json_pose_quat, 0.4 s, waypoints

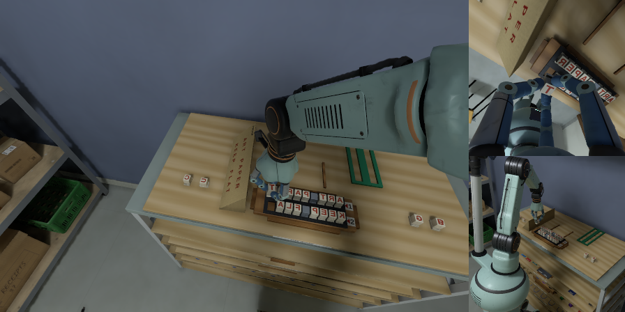R 355 188 987, 1 1 -100, 12 -99 -1, 17, tips 0 -14 145, 16 7 146, -17 8 146. Base. Camera 47 224 1490, 61 12 -78, 20 -98 0
{"arm": {"position": [0.355, 0.188, 0.987], "rotation": [0.007, -0.998, -0.059, -0.007], "gripper": 0.017, "thumb": [0.000, -0.014, 0.145], "index": [0.016, 0.007, 0.146], "middle": [-0.017, 0.008, 0.146]}, "base": [0.000, 0.000, 0.000]}

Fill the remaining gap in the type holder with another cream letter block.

{"arm": {"position": [0.347, 0.177, 0.932], "rotation": [0.002, -1.000, -0.001, -0.003], "gripper": 0.003, "thumb": [0.000, -0.011, 0.143], "index": [0.005, 0.004, 0.141], "middle": [-0.005, 0.005, 0.141]}}
